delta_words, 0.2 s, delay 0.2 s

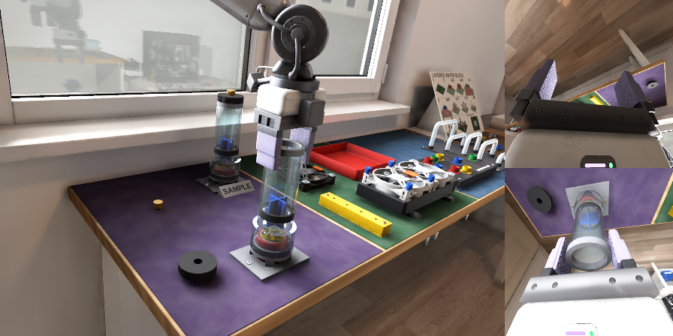R 67 175 526, 0 100 0, 74 0 67, 58. L 363 77 195, 0 100 0, -100 0 10, 94. Base. Camera 360, 4 36 93, 99 -10 0

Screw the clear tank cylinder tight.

R right 1 cw 51 close 8 L right 0
